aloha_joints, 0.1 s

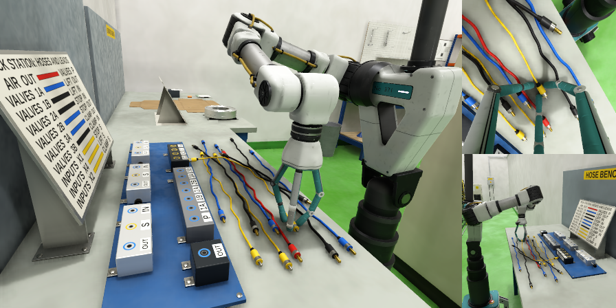R joints 115 10 -111 106 -76 69 156, 386 94 12, 0 0 -100, -40 91 0, 24, tips 0 -18 199, 16 9 200, -16 9 200. Torso joints 274. Base. Camera 682 523 354, -29 -89 -35, -96 29 6
[2.006, 0.173, -1.938, 1.848, -1.320, 1.200, 2.721, 0.14, 0.000, -0.018, 0.199, 0.016, 0.009, 0.200, -0.016, 0.009, 0.200, 0.274, 0.000, 0.000, 0.000]

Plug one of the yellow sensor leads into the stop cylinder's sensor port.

[2.002, 0.172, -1.941, 1.848, -1.324, 1.198, 2.722, 0.14, 0.000, -0.018, 0.199, 0.016, 0.010, 0.200, -0.015, 0.009, 0.199, 0.273, 0.000, 0.000, 0.000]
